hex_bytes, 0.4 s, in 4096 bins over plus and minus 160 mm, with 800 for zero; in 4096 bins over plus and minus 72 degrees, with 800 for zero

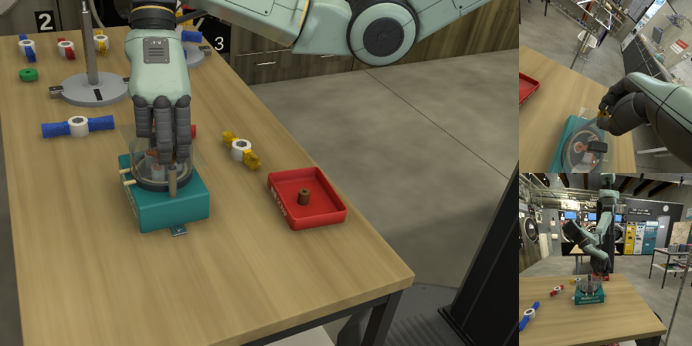R -97 422 623, 1 100 -4, 18 -4 -98, 16, tips 19 40 149, 30 74 150, 8 75 150, -13 51 68. Camera 567, 5 59 80, 100 -8 0

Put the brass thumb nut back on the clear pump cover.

7FE7FB84E8007FF815FE2800800800800800800800800800800800800
